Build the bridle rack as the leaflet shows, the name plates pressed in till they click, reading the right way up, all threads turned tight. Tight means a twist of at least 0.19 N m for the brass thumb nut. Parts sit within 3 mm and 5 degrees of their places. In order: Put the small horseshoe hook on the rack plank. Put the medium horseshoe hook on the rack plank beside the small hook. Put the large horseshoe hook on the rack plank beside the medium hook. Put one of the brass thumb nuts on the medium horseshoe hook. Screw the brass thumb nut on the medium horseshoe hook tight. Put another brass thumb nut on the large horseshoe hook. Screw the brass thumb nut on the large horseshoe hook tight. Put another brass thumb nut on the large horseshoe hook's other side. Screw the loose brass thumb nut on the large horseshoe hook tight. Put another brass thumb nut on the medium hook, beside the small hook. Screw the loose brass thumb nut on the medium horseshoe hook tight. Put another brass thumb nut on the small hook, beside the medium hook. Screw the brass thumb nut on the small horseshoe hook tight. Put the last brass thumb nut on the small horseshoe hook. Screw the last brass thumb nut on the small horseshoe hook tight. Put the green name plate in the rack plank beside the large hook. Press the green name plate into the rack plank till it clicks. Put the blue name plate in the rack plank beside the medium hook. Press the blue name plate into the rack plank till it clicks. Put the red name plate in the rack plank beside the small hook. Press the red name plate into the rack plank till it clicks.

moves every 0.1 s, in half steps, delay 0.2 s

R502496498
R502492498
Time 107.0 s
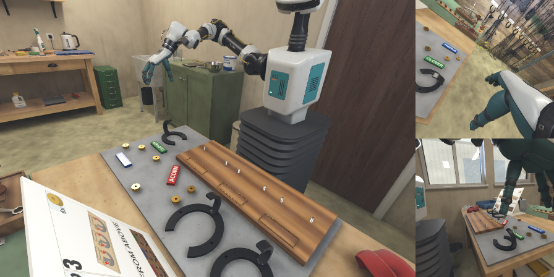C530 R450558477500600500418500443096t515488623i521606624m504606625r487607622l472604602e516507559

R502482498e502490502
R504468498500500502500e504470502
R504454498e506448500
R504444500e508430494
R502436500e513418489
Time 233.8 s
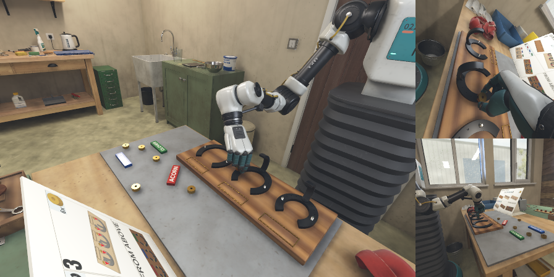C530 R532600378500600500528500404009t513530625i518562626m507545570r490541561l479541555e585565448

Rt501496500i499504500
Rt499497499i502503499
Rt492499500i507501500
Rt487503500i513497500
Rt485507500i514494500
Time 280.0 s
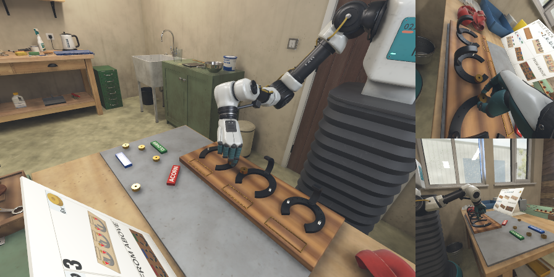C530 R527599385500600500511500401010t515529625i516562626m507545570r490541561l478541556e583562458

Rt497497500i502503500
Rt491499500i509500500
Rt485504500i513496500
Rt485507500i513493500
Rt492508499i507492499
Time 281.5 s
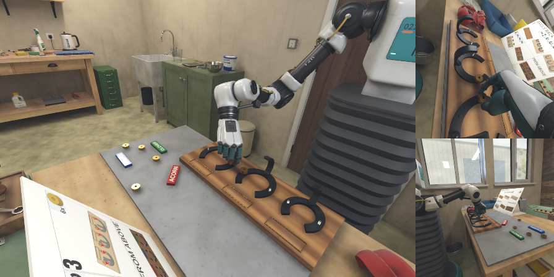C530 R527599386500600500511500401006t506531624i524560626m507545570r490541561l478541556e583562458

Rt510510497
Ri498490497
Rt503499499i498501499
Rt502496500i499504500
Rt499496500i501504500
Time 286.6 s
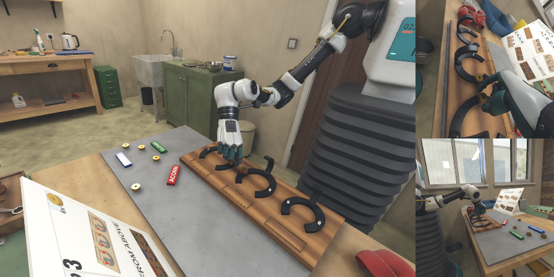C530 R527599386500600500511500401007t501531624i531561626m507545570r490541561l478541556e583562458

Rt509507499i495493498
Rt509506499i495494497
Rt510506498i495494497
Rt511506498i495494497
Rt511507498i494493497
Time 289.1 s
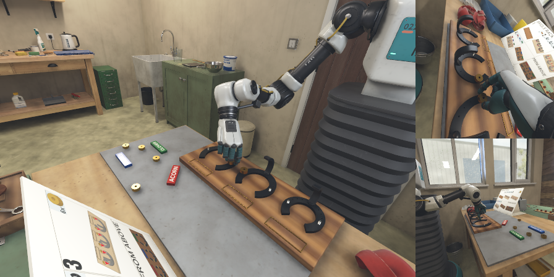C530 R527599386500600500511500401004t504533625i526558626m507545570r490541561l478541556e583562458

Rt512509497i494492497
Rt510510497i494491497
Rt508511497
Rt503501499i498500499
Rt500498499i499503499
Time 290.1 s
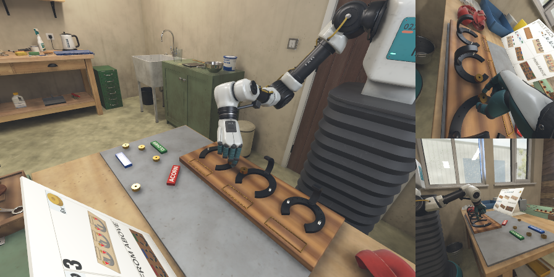C530 R527599386500600500511500401016t515525624i517566625m507545570r490541561l478541556e583562458

Rt493508500i507493500
Rt500509500i499491499
Rt507511499i494490498
Rt508511498i494490497
Rt509507499i495494498
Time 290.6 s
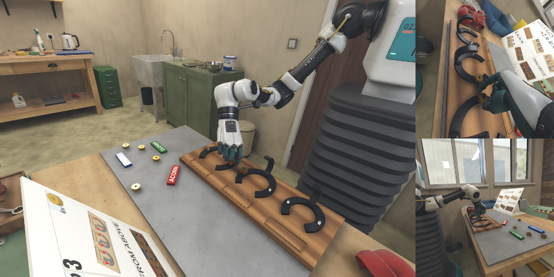C530 R527599386500600500511500401003t501533625i529557625m507545570r490541561l478541556e583562458

Rt510506499
Rt511506499i495494497
Rt511507498i495494497
Rt511508498i494494497
Rt511509497i494493497
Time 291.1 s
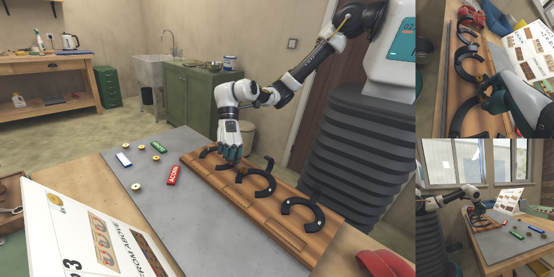C530 R527599386500600500511500401005t505531625i526558626m507545570r490541561l478541556e583562458

Rt510510497i494492497
Rt509511497i496491497
hold
Rt503499500i498502500
Rt502496500i499505500
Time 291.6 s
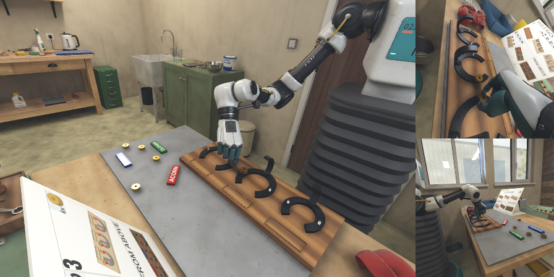C530 R527599385500600500511500401010t515529625i516562626m507545570r490541561l478541556e583562458

Rt500496499i500504499
Rt494498499i506502499
Rt487502500i512498500
Rt485506500i514494500
Rt490508500i510493500
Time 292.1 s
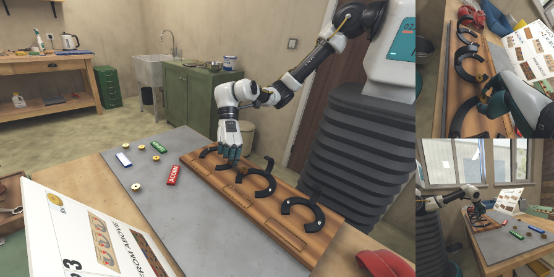C530 R527599386500600500511500401015t513525624i519566625m507545570r490541561l478541556e583562458

Rt498509499i503492499
Rt505510499i496491498
Rt508510499i494490498
Rt509507500i495493499
Ri496494498
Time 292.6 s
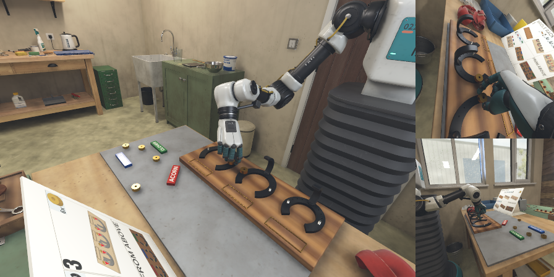C530 R527599386500600500511500401001t502534624i529556625m507545570r490541561l478541556e583562458

Rt509506499i495494498
Rt510506498i494495497
Rt511507498i494494497
Rt512508498i494494497
Rt511509497i494493497
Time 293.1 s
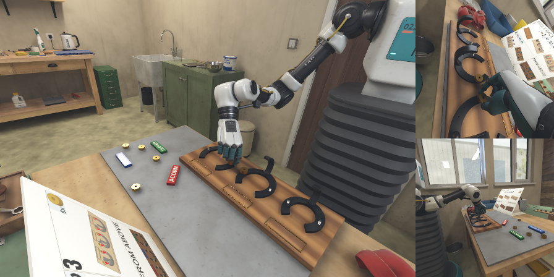C530 R527599386500600500511500401005t506531624i524559626m507545570r490541561l478541556e583562458

Rt510510497
Rt509511497
Rt504500500i498501500
Rt503497500i498504500
Rt501496499
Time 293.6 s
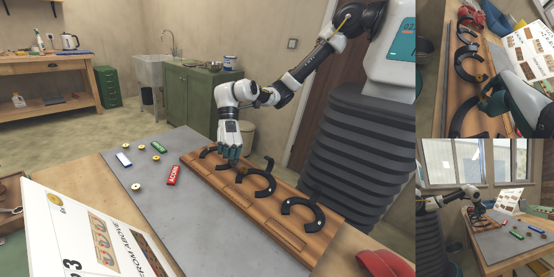C530 R527599386500600500511500401010t515529625i516562626m507545570r490541561l478541556e583562458

Rt496497499i503502499
Rt489500500i510499500
Rt485505500i514496500
Rt487508500i513494500
Rt495509499i506492499
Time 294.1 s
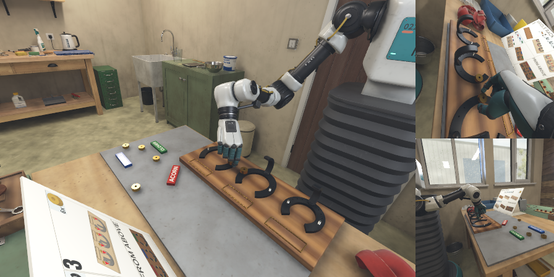C530 R527599386500600500511500401015t509525624i522565626m507545570r490541561l478541556e583562458

Rt503509499i498491498
Rt508510499i494489498
Rt509507500i494492498
Rt509506500i495493498
Rt509506499i495494497
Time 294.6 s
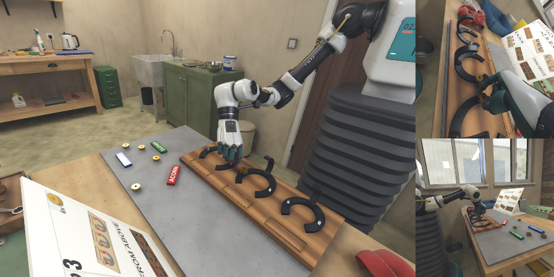C530 R527599386500600500511500401002t502534624i529556625m507545570r490541561l478541556e583562458

Rt510506498i495494497
Rt511507498i494494497
Rt512507498i494494497
Rt512508498i494493497
Rt511510497i495491497
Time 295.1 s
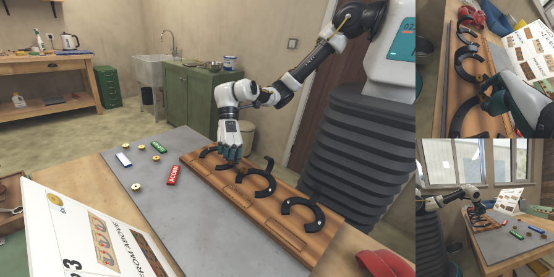C530 R527599386500600500511500401007t506531624i523560626m507545570r490541561l478541556e583562458

Rt509511497
R502498500t505501500i497500500
Rt503498500i498502500
Rt502496500i498504500
Rt499497499i502503499
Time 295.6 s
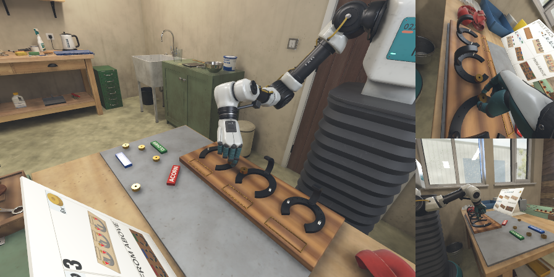C530 R527599386500600500511500401011t516528625i516563626m507545570r490541561l478541556e583562458

Rt492499499i508501499
Rt486503500i513497500
Rt485507500i514494500
Rt491508500i508492500
Rt500509500i501491499
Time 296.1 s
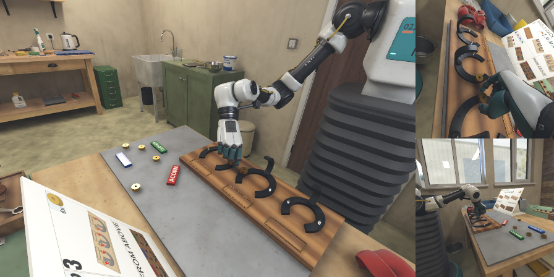C530 R527599386500600500511500401013t506527624i525565626m507545570r490541561l478541556e583562458

Rt506510499i495490498
Rt508510499i493490498
Rt509507499i495493498
Rt509506499i495494497
Rt510506499i495494497
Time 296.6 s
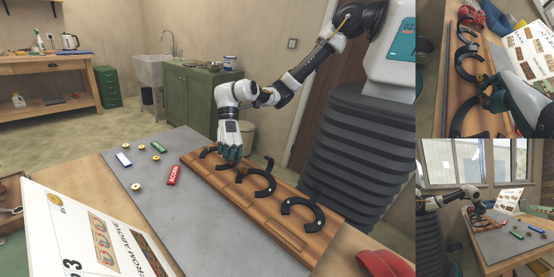C530 R527599386500600500511500401002t502534624i528557626m507545570r490541561l478541556e583562458

Rt511506498i495494497
Rt511507498i494493497
Rt512508498i494493497
Rt511509498i494492497
Rt510510497i495491497
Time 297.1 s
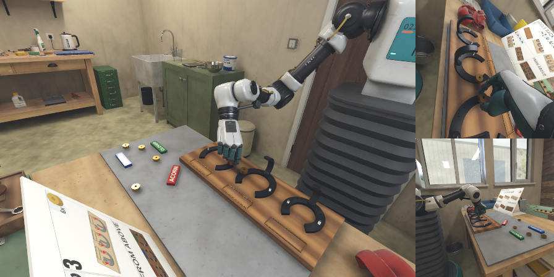C530 R527599386500600500511500401007t507531624i524560626m507545570r490541561l478541556e583562458

Rt509511497
Rt504499499i498501499
Rt502496499i499504499
Ri500504500
Rt495498500i505502500
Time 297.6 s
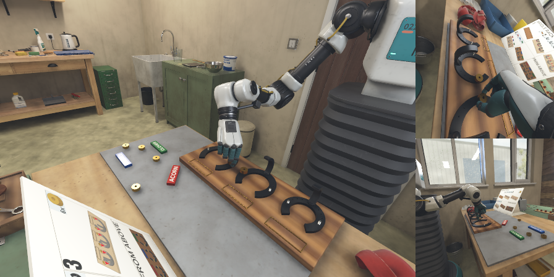C530 R527599386500600500511500401010t516529625i515563626m507545570r490541561l478541556e583562458

Rt488502500i511498500
Rt484506500i514494500
Rt488508500i511493500
Rt496508500i504492500
Rt504509499i497491498
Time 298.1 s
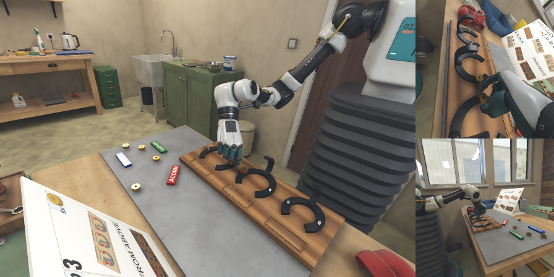C530 R527599386500600500511500401010t503529624i528563626m507545570r490541561l478541556e583562458

Rt508510499i494489497
Rt509507500i495493498
Rt509506500
Rt509506499i495494497
Rt510506498i494494497
Rt511507498i493494497
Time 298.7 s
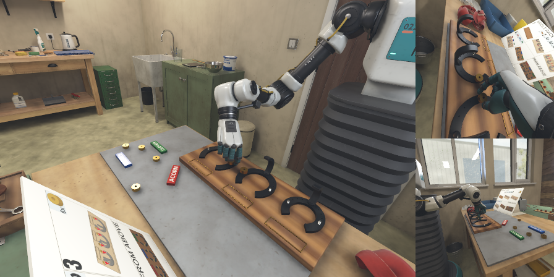C530 R527599386500600500511500401003t503534625i528557626m507545570r490541561l478541556e583562458

Rt512507498i494493497
Rt511509498i494492497
Rt510510497i495491497
Rt509511497
Rt504501499i498500500
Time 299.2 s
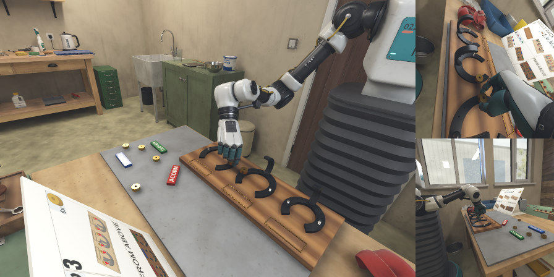C530 R527599386500600500511500401009t511529625i520562626m507545570r490541561l478541556e583562458

Rt501497499i499503499
Rt500496499i499504499
Rt496497500i502503500
Rt490500500i508500500
R502498498t485504500i513496500
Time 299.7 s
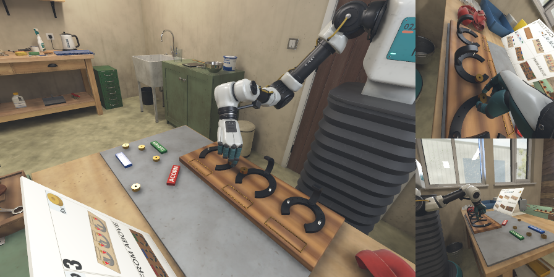C530 R527599386500600500511500401014t517526624i515565625m507545570r490541561l478541556e583562458

Rt486507500i514493500
Rt493508500i508492500
Rt501509500i500491499
Rt507511499i494489497
Rt508511499i493490497
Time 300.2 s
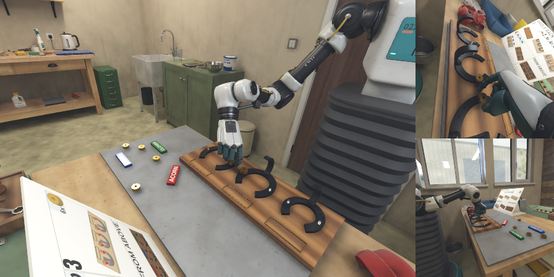C530 R527599386500600500511500401007t501531624i531561626m507545570r490541561l478541556e583562458

Rt509507499i495494498
Rt509506499i495494498
Rt510506498i495494497
Rt511507498i495494497
Rt511508498i494494497
